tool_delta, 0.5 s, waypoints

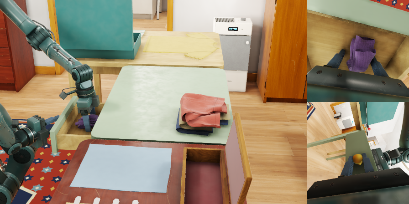R -371 745 1381, 64 1 77, 1 -100 0, 28. L -247 758 1395, 9 100 -2, 10 1 99, 76. Base. Camera 1414, 0 43 90, 100 0 0

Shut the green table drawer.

R502502497499500500472 L500500499500500500512
